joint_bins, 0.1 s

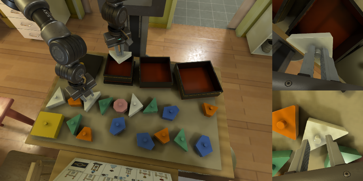R joints 109 10 -127 78 -61 25 110, 607 -156 66, 0 0 -100, -74 67 0, 31. L joints 120 -6 -107 111 -61 20 58, 387 -32 129, 0 0 -100, 49 -87 0, 12. Torso joints 644. Base. Camera 884 85 696, -46 -3 -89, -8 100 1

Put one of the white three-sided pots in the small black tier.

127 129 128 130 129 125 128 71 125 127 126 128 128 124 128 21 128 128 128 128
